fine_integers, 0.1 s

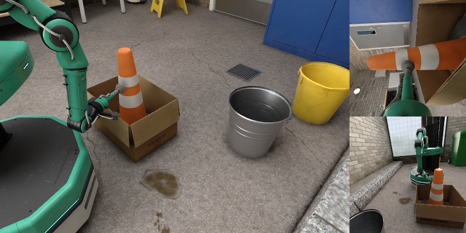R 346 374 315, 34 94 -11, -3 -10 -99, 40. Camera 591 -522 913, 0 77 -64, 100 1 1
34627,37429,31481,-16595,2839,-2672,4000

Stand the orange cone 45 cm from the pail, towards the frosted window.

34692,37470,31511,-16621,2828,-2693,0
